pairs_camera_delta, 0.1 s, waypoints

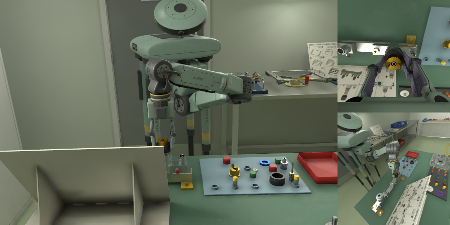R -20 99 1019, 4 94 33, 100 -5 0, 47. Base. Camera 1425, -5 -95 -32

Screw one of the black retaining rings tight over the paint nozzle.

position x=+1 y=+1 z=-2 rotation rx=+1.0 ry=+25.0 rz=+8.6 grip=-9 | base forward=+0 left=+0 turn_left=+0.0
